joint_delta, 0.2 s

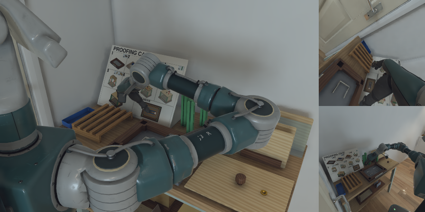R joints 92 52 -80 119 72 -61 0, 535 -69 196, 38 -14 -91, 44 90 5, 96, tips 15 -12 123, 23 105 124, 6 106 125, -10 40 66, -21 39 60. Torso joints 610. Base. Camera -279 -318 662, 86 17 -49, 19 -98 -1

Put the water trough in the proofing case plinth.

R498424495453470490528489t500510501i500487501m500490500r500500500l501499500 B500500500
